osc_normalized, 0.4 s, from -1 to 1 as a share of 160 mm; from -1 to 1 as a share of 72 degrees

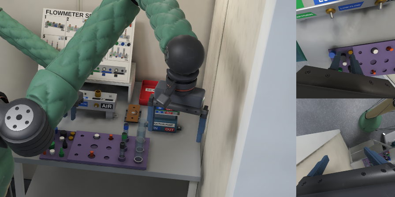R 81 -649 565, 0 0 -100, 0 100 0, 110. L 661 -104 90, 0 0 -100, -18 -98 0, 29. Base. Camera -871 -811 1272, 82 20 -54, 28 -96 7

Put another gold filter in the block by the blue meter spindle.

[0.000, -0.001, -0.001, 0.000, 0.000, 0.000, -1.00, -0.094, -0.112, -0.192, 0.000, -0.003, -0.036, 0.48, 0.000, 0.000, 0.000]
